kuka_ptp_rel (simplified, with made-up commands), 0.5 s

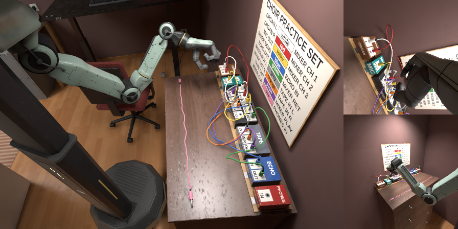R joints 40 32 106 -39 -88 -14, 465 -525 182, -39 -50 -78, 60 -78 20, 9, tips 23 36 129, 23 76 131, 8 52 90, -13 48 80. Torso joints 682. Base. Camera -319 -712 797, 57 32 -76, 36 -92 -12

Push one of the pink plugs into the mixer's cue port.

PTP_REL {A1 -1.01, A2 -6.05, A3 8.79, A4 10.50, A5 -7.36, A6 14.24}
GRIP(9.6)
